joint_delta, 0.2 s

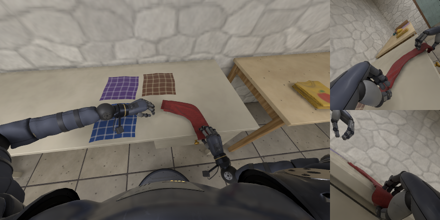R joints 18 66 -98 115 -88 -77 132, 354 -238 797, 79 17 -59, 58 12 80, 42, tips 16 21 124, 21 76 125, 4 80 125, -13 76 122, -27 78 109. L joints 63 54 -92 115 83 -11 -19, 456 43 887, 17 -44 -88, -33 82 -47, 8, tips 15 -35 124, 21 -58 125, 4 -58 125, -12 -59 122, -28 -61 109. Torso joints 693. Base. Head -5 55. Camera 122 -6 1393, 57 -5 -82, -9 -100 0

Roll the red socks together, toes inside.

R501506500511510508491495t499499500i500497500m500497500r500498500l500498500 L500500500500500500500501t500500500i501499500m501500500l500500500 B500500500
